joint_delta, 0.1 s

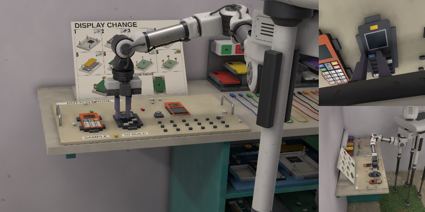R joints 40 102 -100 107 -81 77 92, 715 101 35, 0 0 -100, -46 -89 0, 21. Torso joints 644. Base. Camera -525 1120 633, 68 -65 -33, -68 -73 3

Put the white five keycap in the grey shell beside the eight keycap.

R503506507502507505497500
